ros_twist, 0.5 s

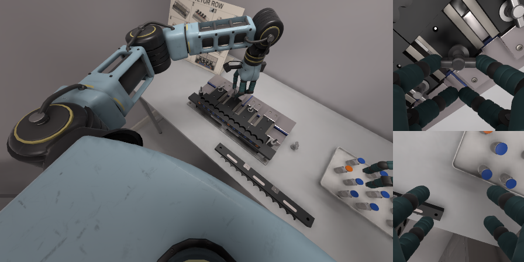R 382 -369 195, 0 0 -100, 20 -98 0, 56, tips 19 -36 131, 19 36 131, -19 36 131, -19 -36 131. L 529 77 141, 0 0 -100, 82 57 0, 31, tips 19 23 131, 19 -24 131, -19 -7 127, -19 8 127. Base. Camera 107 30 551, 37 23 -90, 52 -86 0

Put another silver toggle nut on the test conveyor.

right_twist: {linear: {x: 0.000, y: 0.001, z: 0.000}, angular: {x: 0.00, y: 0.00, z: 0.00}}
right_gripper: {position: 0.056}
right_thumb: {thumb_x: 0.000, thumb_y: 0.000, thumb_z: 0.000}
right_index: {index_x: 0.000, index_y: 0.000, index_z: 0.000}
right_middle: {middle_x: 0.000, middle_y: 0.000, middle_z: 0.000}
right_ring: {ring_x: 0.000, ring_y: 0.000, ring_z: 0.000}
left_twist: {linear: {x: 0.007, y: -0.009, z: -0.014}, angular: {x: 0.00, y: 0.00, z: 0.14}}
left_gripper: {position: 0.016}
left_thumb: {thumb_x: 0.000, thumb_y: 0.000, thumb_z: 0.000}
left_index: {index_x: 0.000, index_y: -0.002, index_z: 0.000}
left_middle: {middle_x: 0.000, middle_y: -0.003, middle_z: 0.001}
left_ring: {ring_x: 0.000, ring_y: 0.003, ring_z: 0.000}
cmd_vel: {linear: {x: 0.000, y: 0.000}, angular: {z: 0.000}}
